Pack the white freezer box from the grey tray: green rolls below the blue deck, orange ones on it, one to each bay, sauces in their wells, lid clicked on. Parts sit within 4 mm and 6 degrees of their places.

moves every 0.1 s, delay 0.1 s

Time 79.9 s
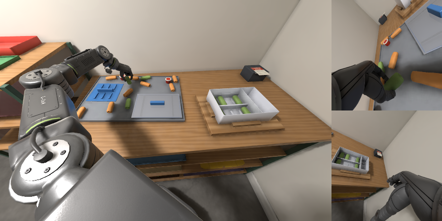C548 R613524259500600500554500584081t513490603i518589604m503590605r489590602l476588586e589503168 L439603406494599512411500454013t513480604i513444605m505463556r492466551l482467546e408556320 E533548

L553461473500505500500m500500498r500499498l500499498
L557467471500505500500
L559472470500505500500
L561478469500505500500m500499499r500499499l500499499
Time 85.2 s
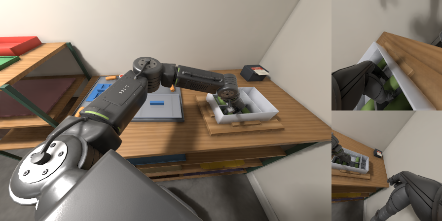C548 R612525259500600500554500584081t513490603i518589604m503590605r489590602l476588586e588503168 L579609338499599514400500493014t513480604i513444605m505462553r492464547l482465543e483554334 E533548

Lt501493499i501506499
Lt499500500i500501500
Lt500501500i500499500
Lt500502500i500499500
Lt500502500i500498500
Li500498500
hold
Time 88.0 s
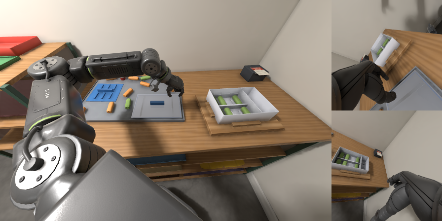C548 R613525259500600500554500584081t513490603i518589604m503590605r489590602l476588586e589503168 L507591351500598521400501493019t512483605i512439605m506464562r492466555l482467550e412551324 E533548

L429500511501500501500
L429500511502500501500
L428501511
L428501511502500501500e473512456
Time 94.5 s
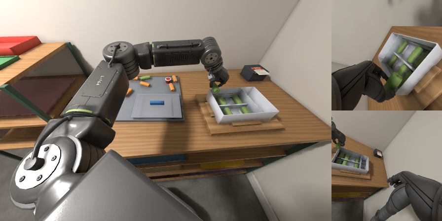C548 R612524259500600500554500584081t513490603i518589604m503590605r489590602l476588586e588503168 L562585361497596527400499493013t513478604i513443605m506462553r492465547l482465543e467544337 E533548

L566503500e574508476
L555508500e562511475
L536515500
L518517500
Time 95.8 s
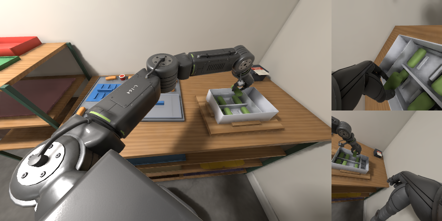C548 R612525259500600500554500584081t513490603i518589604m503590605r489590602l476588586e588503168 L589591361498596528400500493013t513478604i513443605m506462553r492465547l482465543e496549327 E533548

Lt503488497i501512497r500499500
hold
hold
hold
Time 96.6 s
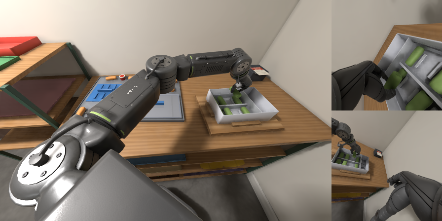C548 R612525259500600500554500584081t513490603i518589604m503590605r489590602l476588586e588503168 L589594362498596528400500494013t514478604i513443605m506462553r492464547l482465543e495550328 E533548

L499536499
L498535499
L499527499
L498518499t499488497
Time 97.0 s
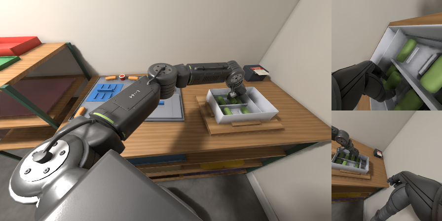C548 R612525259500600500554500584081t513490603i518589604m503590605r489590602l476588586e588503168 L589606362498596528400500495013t514478604i513442605m506462553r492464547l482465543e495556328 E533548

L499509499
L498504499
hold
hold
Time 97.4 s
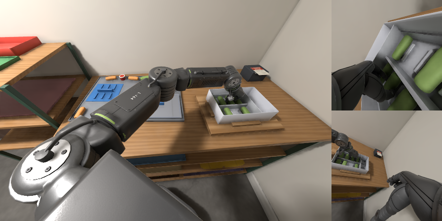C548 R612525259500600500554500584081t513490603i518589604m503590605r489590602l476588586e588503168 L589609362499596529400500495013t513478604i513442605m506462553r492464547l482465543e495559328 E533548

Lt500491498i501510498
Lt500497499i500503499
Lt500501500i500499500
Lt500501500i500499500
L499499500t500502500i500498500
Lt500502500i500497500
Lt500503500
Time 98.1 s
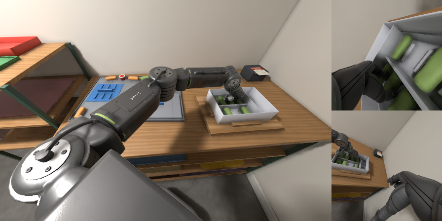C548 R612525259500600500554500584081t513490603i518589604m503590605r489590602l476588586e588503168 L589609362499596529400500495017t512481604i512440605m506462553r492464547l482465543e495559328 E533548

Lt500502500
L499497499e501496499
L499486499i501499500e502489500
L498473499m500500501r500501501l500501501
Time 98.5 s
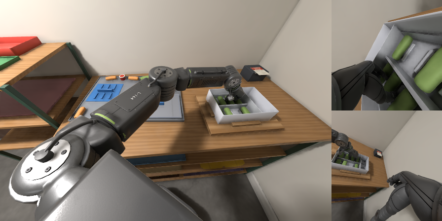C548 R612525259500600500554500584081t513490603i518589604m503590605r489590602l476588586e588503168 L589609362499596528400500495020t512483604i512438605m506462553r492464547l482465543e495559328 E533548

L498462500500498500500i500501500m500501504r500501504
L495456501499496500500i500501500m500500505r500501503l500501503
L486460507497489499500m500500505r500501505
L473468513496483499500m500500505r500501504l501501505
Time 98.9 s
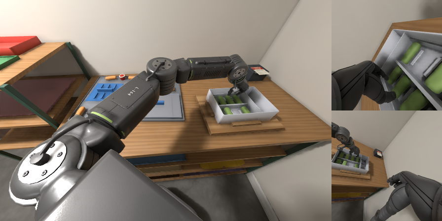C548 R612524259500600500554500584081t513490603i518589604m503590605r489590602l476588586e588503168 L588597362498596528400500492020t512483604i513439605m506462557r492465550l482466545e495552328 E533548

L457481522495478499500m500501504r500501504
L445489529495477499500r500500502l500501503e459487517
L438495532494476498500e451489516
L435498533494477498500r500500501l500500501
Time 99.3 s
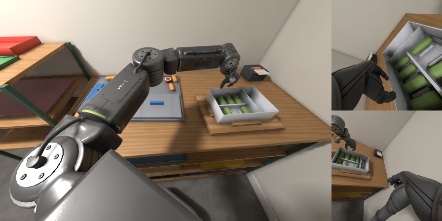C548 R612524259500600500554500584081t513490603i518589604m503590605r489590602l476588586e588503168 L575590369494597522405501469019t512483604i513439605m506463562r492466555l482467549e485547332 E533548

L434500534494476498500
L434500534495477498500
L434500534495476498500
L434500534495477497500e455499503
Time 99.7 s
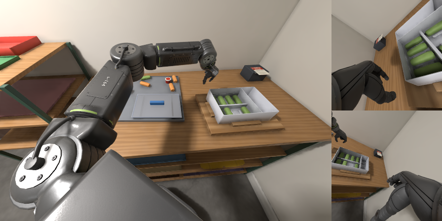C548 R612524259500600500554500584081t513490603i518589604m503590605r489590602l476588586e588503168 L553590380492599514417501444019t512483604i513439605m506463562r492466556l482467550e468545337 E533548

L434499534496477497500
L434499534496477496500
L434499533496476496500
L434500533497476496500
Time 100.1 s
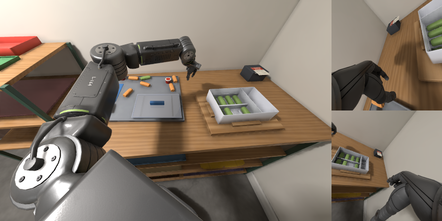C548 R612525259500600500554500584081t513490603i518589604m503590605r489590602l476588586e588503168 L532591392493600506435501424019t512483604i513439605m506463562r492466556l482467550e454545337 E533548

L434500533497476496500e467502495
L434500533497477496500e471501495
L434499533498477496500e473502494
L434500533498477496500e478502495
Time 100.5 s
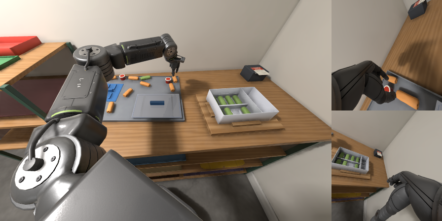C548 R612524259500600500554500584081t513490603i518589604m503590605r489590602l476588586e588503168 L510591403498600501458500409019t512483604i513439605m506463562r492466556l482467550e442546336 E533548

L434499533499476495500
L434499533499476495500
L434500532500476495500
L434503532500477495500
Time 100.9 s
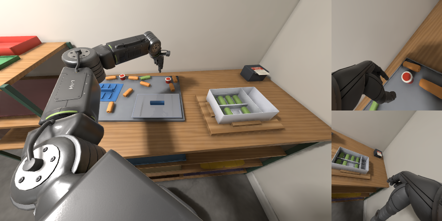C548 R613524259500600500554500584081t513490603i518589604m503590605r489590602l476588586e589503168 L489590414503600499484500401019t512483604i513439605m506463562r492466556l482467550e434547334 E533548

L436510531500477495500
L439517530500477495500
L451526524501478495500e504511503
L464532517502479496500e506511504
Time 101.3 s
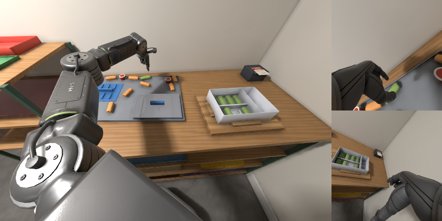C548 R613524259500600500554500584081t513490603i518589604m503590605r489590602l476588586e589503168 L468594425510599500510499401019t512483604i513439605m506463562r492466556l482467550e432550334 E533548

L480532509502483497500
L491526503502487498500
L497516500501492499500
hold
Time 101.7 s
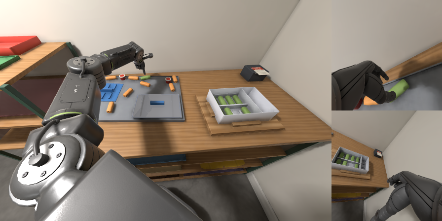C548 R613524259500600500554500584081t513490603i518589604m503590605r489590602l476588586e589503168 L461604429513599504529500404019t512483604i513439605m506463562r492466556l482467550e433554334 E533548

hold
hold
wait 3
L501499498
L502499498
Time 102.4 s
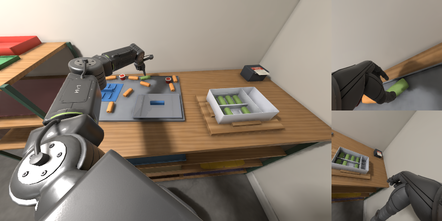C548 R613524259500600500554500584081t513490603i518589604m503590605r489590602l476588586e589503168 L461606429513599504531500405019t512483604i513439605m506463562r492466556l482467550e433554334 E533548

hold
hold
hold
L501507499500498500500t501501500i500499500
L502515500500496500500t501503500i500497500
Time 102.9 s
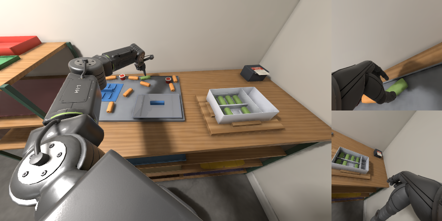C548 R613524259500600500554500584081t513490603i518589604m503590605r489590602l476588586e589503168 L461606428513599504531500405019t512483604i513439605m506463562r492466556l482467550e433554334 E533548

L502521500500496500500
L501521500t500502500
L499515500
L499508499
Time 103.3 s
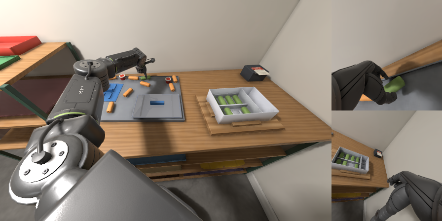C548 R613524259500600500554500584081t513490603i518589604m503590605r489590602l476588586e588503168 L462612429513599504535500406023t513485604i513436605m506463562r492466556l482467550e435557335 E533548

hold
hold
hold
Lt500497500i500503500
Lt500491500i500509500
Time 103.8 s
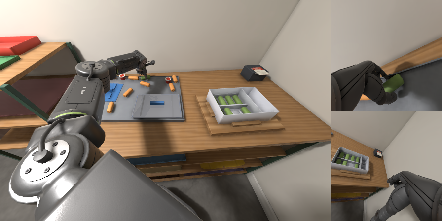C548 R613524259500600500554500584081t513490603i518589604m503590605r489590602l476588586e589503168 L462614429513599505535500406024t513486604i513436605m506463562r492466556l482467550e436558335 E533548

Lt500488500i500512500
hold
Lt500497499i500504499r500500499
L500499499t500492497i501509497m500500498r500500498l500500498
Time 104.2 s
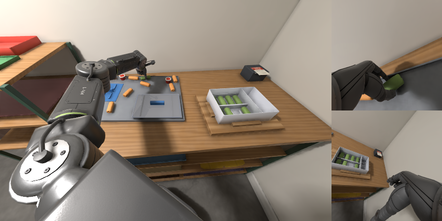C548 R613524259500600500554500584081t513490603i518589604m503590605r489590602l476588586e589503168 L462614429513599505535500406014t513479605i512442606m506463562r492466556l482467550e436558335 E533548

L500497499t501489497i502512496m500500497r500500497l501500498
L501485499500502500500t501489497i502511497
L503471497500505500500t501486497i502512497m500500497r500500498l501499498
L512458490500512500500r500500498
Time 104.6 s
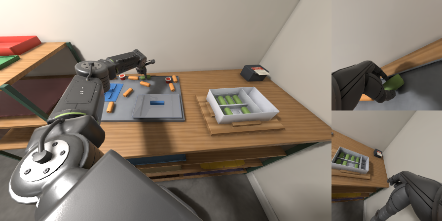C548 R613524259500600500554500584081t513490603i518589604m503590605r489590602l476588586e589503168 L462612429513599504534500406013t513479604i513444605m506463559r492466553l483467548e436557335 E533548

L523452482501518500500m500500497r500500498l500500498
L536453473500521500500e484480494
L544458467500522500500i501513496m500500497r500500498l500500498e487483495
L550465463500522500500e492486497
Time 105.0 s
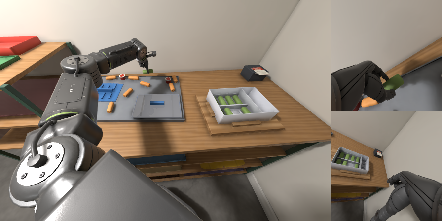C548 R612524259500600500554500584081t513490603i518589604m503590605r489590602l476588586e589503168 L470597423514599503515500401013t513479605i513443606m506463556r492466551l482467546e430552333 E533548

L554470461500522500500e496487497
L556475460499522500500m500499498r500499498l500499499
L557480459499523500500
L559487458499524499500
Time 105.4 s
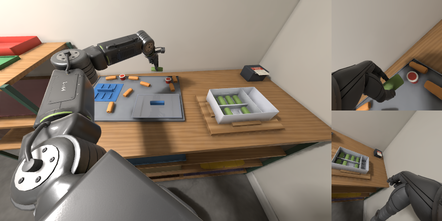C548 R613524259500600500554500584081t513490603i518589604m503590605r489590602l476588586e589503168 L488587411513599500490501400013t513479605i512443605m506462553r492466549l482466544e428547332 E533548

L560493457499524499500
L560496457499523499500r499499499l500499499
L560498457499523500500e519497506
L560499457500523500500e523496507
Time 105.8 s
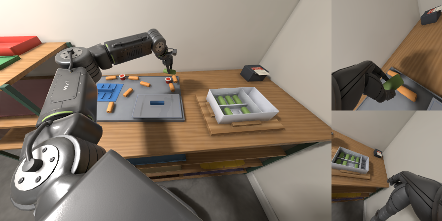C548 R613524259500600500554500584081t513490603i518589604m503590605r489590602l476588586e589503168 L507585397513599496465500406013t513479605i512443605m506462552r492465548l482465543e431546333 E533548

L560499457500523500500e526496507
L560500457500523499500e529497507
L560500457499522499500e533498507
L560500457499522499500e535499506
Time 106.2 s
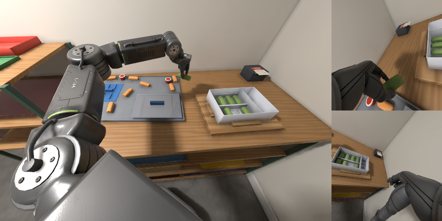C548 R613524259500600500554500584081t513490603i518589604m503590605r489590602l476588586e588503168 L527585383511599493441500419013t513479605i512443605m506462552r491465547l482465543e439545335 E533548

L559499457499522500500e539498505
L559499458500521500500
L559499458500521500500
L559499458500521499500
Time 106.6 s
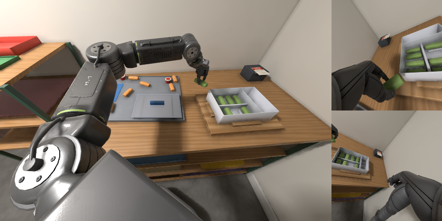C548 R612524259500600500554500584081t513490603i518589604m503590605r489590602l476588586e588503168 L547585369508599490423500436013t513479605i512443605m506462552r491465547l482465543e451544337 E533548

L559499457500521499500
L559499457500520499500e551502494
L559499457500520499500e555503491
L559499458500520499500e557504487
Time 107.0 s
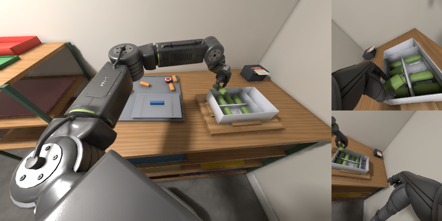C548 R612524259500600500554500584081t513490603i518589604m503590605r489590602l476588586e588503168 L567585355506599488410500456013t513479605i512443605m506462552r491465547l482465543e468545337 E533548

L557500459500520499500e559507484
L551505463500520499500e553510481
L541510470500520499500
L526514480500517499500
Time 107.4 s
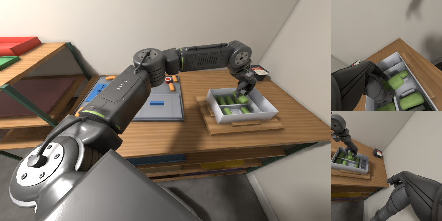C548 R612524259500600500554500584081t513490603i518589604m503590605r489590602l476588586e588503168 L586586343503599486402500478013t513479605i512443605m506462552r491465547l482465543e486547332 E533548

L512514490500513499500
L503510496
hold
hold
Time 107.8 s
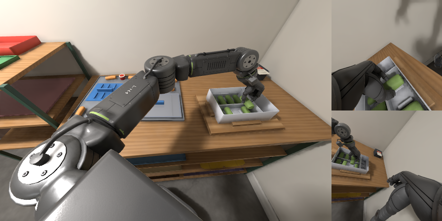C548 R612524259500600500554500584081t513490603i518589604m503590605r489590602l476588586e588503168 L591589339501599486400500492013t513479605i512443605m506462552r491465547l482465543e494551328 E533548

hold
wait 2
L497499501
hold
hold
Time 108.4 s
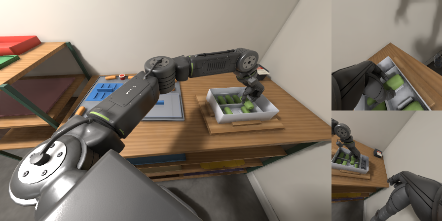C548 R612524259500600500554500584081t513490603i518589604m503590605r489590602l476588586e588503168 L591590339501599486400500492013t513479605i512443605m506462552r491465547l482465543e494551328 E533548

hold
hold
L498508500500501500500
L498517500500502500500
L498528500
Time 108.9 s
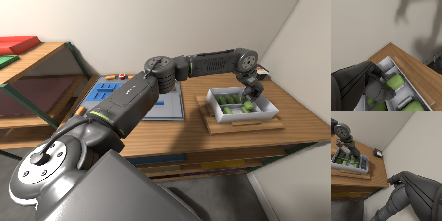C548 R612524259500600500554500584081t513490603i518589604m503590605r489590602l476588586e588503168 L591590339501599486400500493013t513479605i512443605m506462552r491465547l482465543e494552329 E533548

L499534499
L499536499
L499535499
L498528500
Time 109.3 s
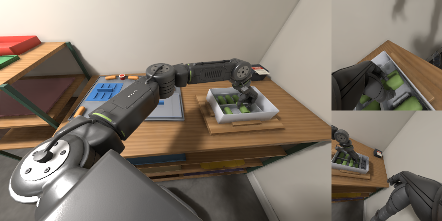C548 R612524259500600500554500584081t513490603i518589604m503590605r489590602l476588586e588503168 L591600339501599486400500494013t513479605i512443605m506462552r491465547l482465543e494557329 E533548

L498519500
L498510500
hold
hold
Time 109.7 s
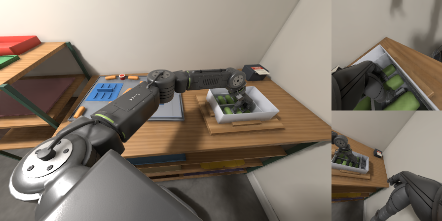C548 R612524259500600500554500584081t513490603i518589604m503590605r489590602l476588586e588503168 L590608339501599486400500494013t513479605i512443605m506462552r491465547l482465543e494562328 E533548

hold
Lt500490498i502510498r500499500
Lt500497499i501503499
Lt500501500i500499500r500501500
Lt500501500r500501500
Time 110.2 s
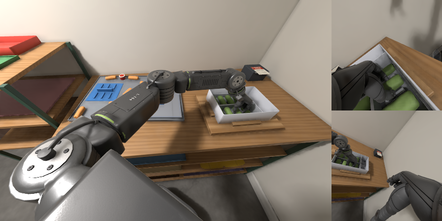C548 R612524259500600500554500584081t513490603i518589604m503590605r489590602l476588586e588503168 L590609339501599486400500494015t512480605i513442605m506462552r491464547l482465543e494562328 E533548

Lt500502500i500499500
Lt500503500i500498500
Lt500504500i500497500
hold
L499497499t500503500
L499487499e502490500
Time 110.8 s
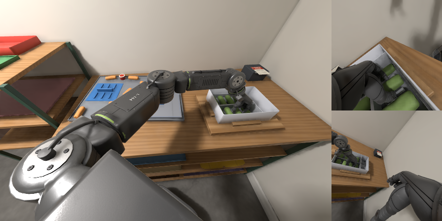C548 R612524259500600500554500584081t513490603i518589604m503590605r489590602l476588586e588503168 L590609339501599486400500494020t512483605i512439605m506462552r491465547l482465543e494562328 E533548

L499474499t500501500
L497460500500498500500t500499500m500501504r500500502l500501503
L493452501500496500500m500502506r500501503
L477456506500492500500t500498500m500502506l501502505
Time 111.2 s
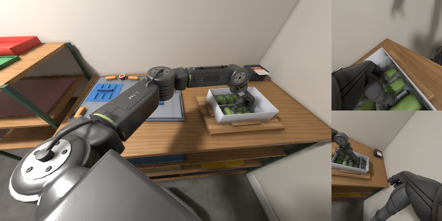C548 R612524259500600500554500584081t513490603i518589604m503590605r489590602l476588586e588503168 L590603339501599486400500494022t512485605i512438606m506462553r491465548l482465543e494558329 E533548

L458465511500488500500m499500505r500501505l500501503
L441479516499485500500m499499504l500500502e437481522
L432490518499485500500r500500503l500500501e432487520
L429496519499485500500r500500502l501501502e429490514
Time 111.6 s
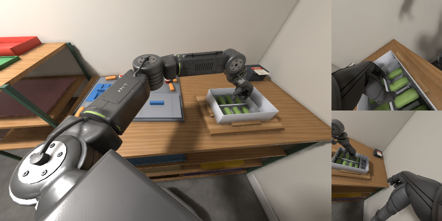C548 R612524259499600500554500584081t513490603i518589604m503590605r489590602l476588586e588503168 L580590342503599487402500482019t512483605i512438606m505464561r492467553l482467548e481551334 E533548

L429500518499486500500i500501500
L429500518499486500500
L429500519499486501500
L428500519499486501500
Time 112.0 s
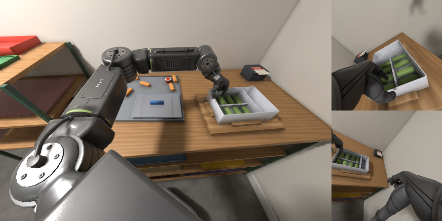C548 R612524259500600500554500584081t513490603i518589604m503590605r489590602l476588586e588503168 L557589349506599487406501465020t512483605i513438606m505463562r492467555l482468550e458548338 E533548

L428501519499486501500e437502490
L429501519499486501500e439501486
L429500519499486501500e442501482
L429500519499486500500e443504478
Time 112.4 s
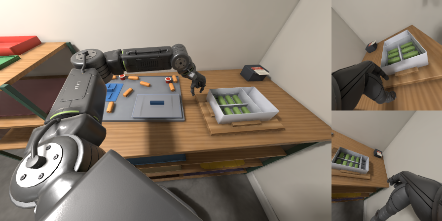C548 R613524259500600500554500584081t513490603i518589604m503590605r489590602l476588586e588503168 L534590355508599488413501451019t512483605i513438606m505463562r492467555l482468550e436549335 E533548

L429500519499486500500e446506475
L429500519499486500500e448508472
L429501519499486501500e452508470
L429501518500486501500e456507468
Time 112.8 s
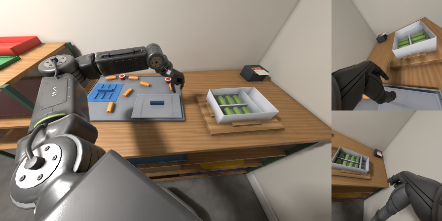C548 R613524259500600500554500584081t513490603i518589604m503590605r489590602l476588586e589503168 L511590362511599488422501437019t512483605i513438606m505463562r492467555l482468550e418551327 E533548

L429501518500486501500
L430500518500486500500
L430500519499486500500
L430500519499486500500
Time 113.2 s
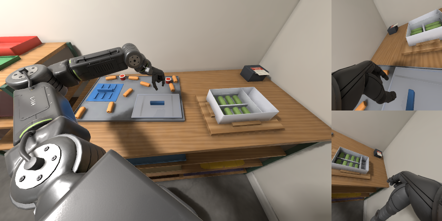C548 R613524259500600500554500584081t513490603i518589604m503590605r489590602l476588586e589503168 L488590368513599490434501425019t512483605i513438606m505463562r492467555l482468550e403553316 E533548

L430500519500486501500
L430500518500486501500
L430499518500485501500
L430499518500485500500
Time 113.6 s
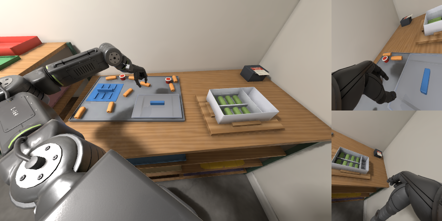C548 R613524259500600500554500584081t513490603i518589604m503590605r489590602l476588586e589503168 L465590375514599491446500416019t512483605i513438606m505463562r492467555l482468550e394555306 E533548

L431499518500485500500e489505479
L431500518500486500500e491505483
L431500518500486501500e493506486
L431500518500486501500
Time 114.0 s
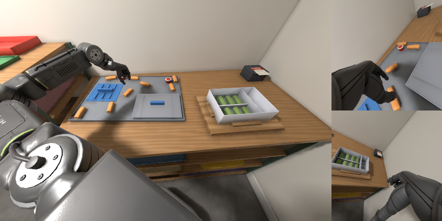C548 R613524259500600500554500584081t513490603i518589604m503590605r489590602l476588586e589503168 L442590382516598493461500408019t512483605i513438606m505463562r492467555l482468550e390557298 E533548

L431502517500486500500
L432507517500486500500
L435515517501486500500
L446526514501486501500
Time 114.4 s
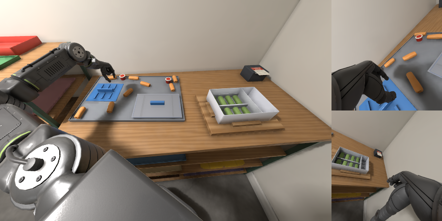C548 R613524259500600500554500584081t513490603i518589604m503590605r489590602l476588586e589503168 L419591388518598495476500403019t512483605i513438606m505463562r492467555l482468550e389558296 E533548

L459534510501486501500
L475534505500488501500
L488527502500491501500
L497516500
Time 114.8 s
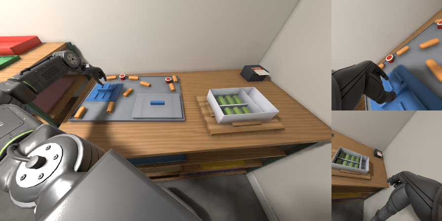C548 R613524259500600500554500584081t513490603i518589604m503590605r489590602l476588586e589503168 L404601392518598498492500400019t512483605i513438606m505463562r492467555l482468550e389558295 E533548

L500507499
hold
L500500499
hold
